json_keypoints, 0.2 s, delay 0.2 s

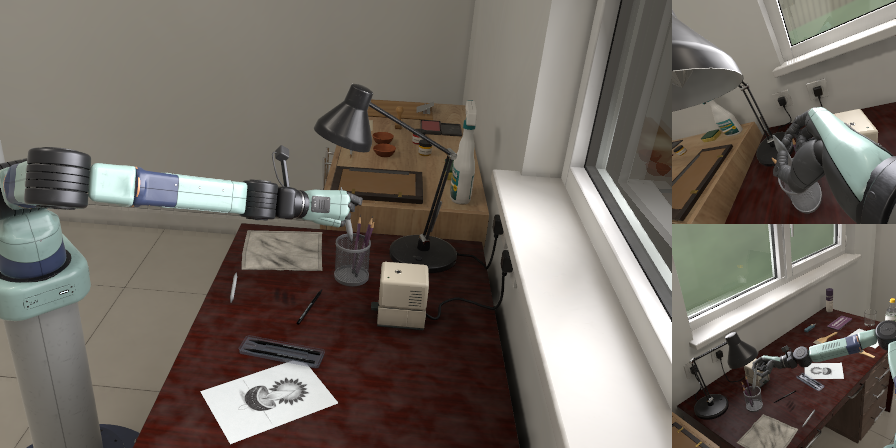R 447 569 951, -40 78 -49, 84 53 15, 2, tips 18 33 107, 19 57 108, 6 45 63, -10 43 56, -22 42 51. Camera 1476 -326 1620, -68 57 -47, 63 77 3
{"arm": {"points": [495.2, 476.2, 1009.0, 437.6, 563.5, 949.0, 456.3, 575.3, 952.5], "thumb": [17.6, 33.4, 106.9], "index": [18.8, 56.7, 108.4], "middle": [6.3, 44.9, 62.5], "ring": [-10.2, 43.2, 56.0], "little": [-22.0, 41.8, 50.7]}}

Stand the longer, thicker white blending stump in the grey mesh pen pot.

{"arm": {"points": [495.4, 474.3, 945.6, 438.4, 564.9, 890.5, 455.1, 575.3, 893.9], "thumb": [18.4, 41.4, 102.8], "index": [20.3, 47.8, 103.4], "middle": [6.4, 44.6, 63.2], "ring": [-10.4, 43.5, 55.9], "little": [-21.6, 41.8, 50.7]}}
